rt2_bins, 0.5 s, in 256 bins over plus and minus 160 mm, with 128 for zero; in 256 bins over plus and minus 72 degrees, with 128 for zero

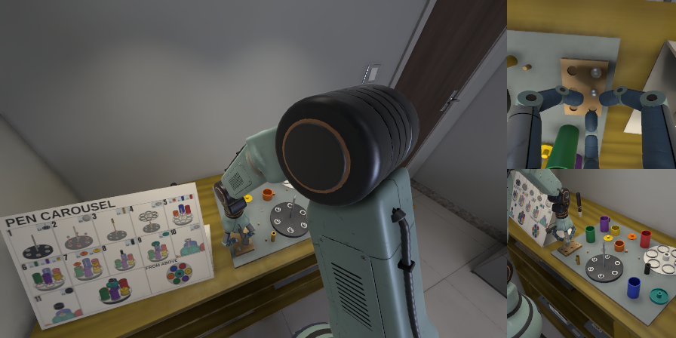R 385 106 57, -1 -1 -100, 46 89 -1, 25, tips 0 -21 132, 17 10 132, -18 10 132. Base. Camera 51 178 649, 72 -30 -62, -38 -93 0

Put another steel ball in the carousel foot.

0 130 131 123 128 128 128 210 128 128 128 128 128 128 128 128 128 128 128 128
